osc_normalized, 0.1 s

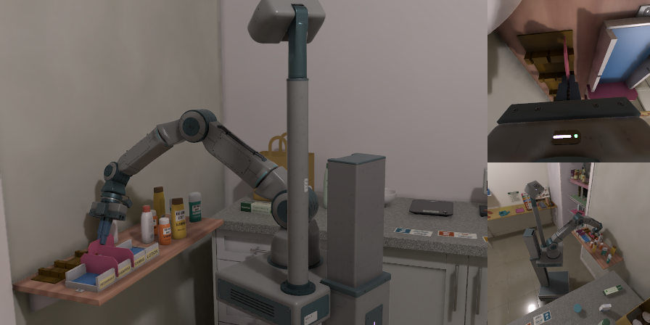R 587 334 983, -20 43 -88, -91 -41 0, 2. Base. Camera -866 1088 1501, 71 -68 -17, -69 -72 -2

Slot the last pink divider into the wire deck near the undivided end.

[0.000, 0.000, 0.024, 0.000, 0.000, 0.000, 1.00, 0.000, 0.000, 0.000]
